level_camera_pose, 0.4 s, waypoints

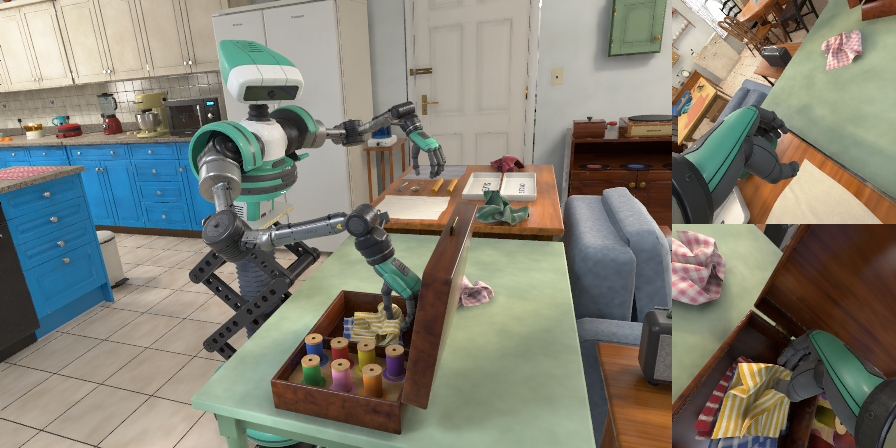R 88 499 855, -20 98 8, 91 21 -36, 20, tips 15 29 124, 21 65 125, 4 65 125, -12 65 122, -28 67 109. L 262 355 1505, -1 100 1, -63 -1 77, 48, tips 15 -16 124, 21 -78 125, 4 -78 125, -12 -79 122, -27 -81 109. Base. Camera 564, -3 32 95, 100 9 0
R522625464480598508591521464020t500500500i500500500m500500500r500500500l500500500 L566589626499600501437499577048t500500500i500500500m500500500r500500500l500500500 B500500500

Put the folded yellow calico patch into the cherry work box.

R526621462494600503593507464020m500500501 Ll500501500
